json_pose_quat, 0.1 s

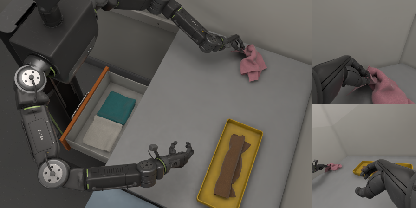R 589 -117 1020, -19 83 -53, 97 23 0, 30, tips 13 18 105, 20 60 105, 6 61 105, -8 34 56, -18 33 50. L 660 477 925, 74 7 -67, -4 -99 -15, 0, tips 12 -32 106, 20 -41 105, 5 -41 107, -8 -36 47, -18 -35 43. Base. Camera 693 -554 2172, -20 42 -88, 91 41 -1
{"right": {"position": [0.589, -0.117, 1.020], "rotation": [0.380, -0.544, -0.685, -0.301], "gripper": 0.030, "thumb": [0.013, 0.018, 0.105], "index": [0.020, 0.060, 0.105], "middle": [0.006, 0.061, 0.105], "ring": [-0.008, 0.034, 0.056], "little": [-0.018, 0.033, 0.050]}, "left": {"position": [0.660, 0.477, 0.925], "rotation": [0.062, -0.912, 0.052, -0.403], "gripper": 0.000, "thumb": [0.012, -0.032, 0.106], "index": [0.020, -0.041, 0.105], "middle": [0.005, -0.041, 0.107], "ring": [-0.008, -0.036, 0.047], "little": [-0.018, -0.035, 0.043]}, "base": [0.000, 0.000, 0.000]}

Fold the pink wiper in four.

{"right": {"little": [-0.018, 0.033, 0.049]}, "left": {"position": [0.660, 0.475, 0.931], "rotation": [0.057, -0.913, 0.060, -0.399], "thumb": [0.013, -0.047, 0.101], "index": [0.018, -0.036, 0.103], "middle": [0.005, -0.035, 0.103], "ring": [-0.009, -0.035, 0.047]}}
